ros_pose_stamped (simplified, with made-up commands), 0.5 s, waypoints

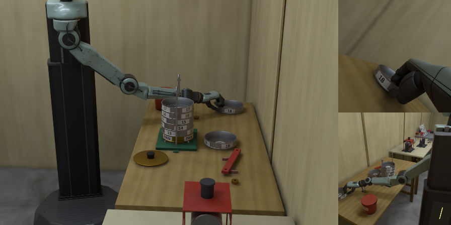R 10 857 31, -14 56 -82, -20 79 58, 3, tips 19 43 148, 31 65 150, 8 65 149, -13 48 76. Base. Camera 2535 28 985, -92 19 -35, 20 98 0
pose: {position: {x: 0.0095, y: 0.8566, z: 0.0306}, orientation: {x: 0.120, y: -0.945, z: -0.301, w: 0.036}}
gripper: {position: 0.0025}
thumb: {thumb_x: 0.0194, thumb_y: 0.0434, thumb_z: 0.1481}
index: {index_x: 0.0306, index_y: 0.0648, index_z: 0.1498}
middle: {middle_x: 0.0081, middle_y: 0.0654, middle_z: 0.1492}
ring: {ring_x: -0.0134, ring_y: 0.0482, ring_z: 0.0760}
base: {forward: 0.0000, left: 0.0000, turn_left: 0.000}

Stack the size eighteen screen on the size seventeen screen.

pose: {position: {x: 0.0220, y: 0.8482, z: 0.0838}, orientation: {x: 0.118, y: -0.944, z: -0.304, w: 0.040}}
gripper: {position: 0.0000}
thumb: {thumb_x: 0.0215, thumb_y: 0.0599, thumb_z: 0.1422}
index: {index_x: 0.0290, index_y: 0.0560, index_z: 0.1465}
middle: {middle_x: 0.0075, middle_y: 0.0578, middle_z: 0.1452}
ring: {ring_x: -0.0134, ring_y: 0.0494, ring_z: 0.0704}
base: {forward: 0.0002, left: 0.0000, turn_left: 0.001}
